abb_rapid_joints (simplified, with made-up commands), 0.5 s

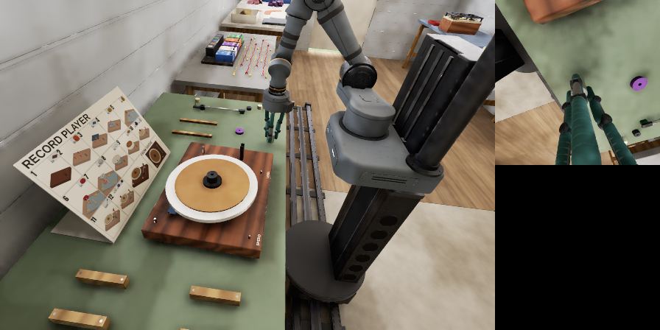R joints 82 -79 32 137 -3 13 -117, 342 -167 47, -1 0 -100, 93 36 0, 30. Torso joints 743. Base. Camera 369 729 651, 5 -75 -66, -99 -12 6
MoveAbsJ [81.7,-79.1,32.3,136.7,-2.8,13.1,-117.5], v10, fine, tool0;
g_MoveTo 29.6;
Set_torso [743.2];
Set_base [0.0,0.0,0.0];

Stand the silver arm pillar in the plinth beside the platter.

MoveAbsJ [66.6,-73.8,28.3,124.1,-7.8,32.2,-112.5], v300, fine, tool0;
g_MoveTo 0.0;
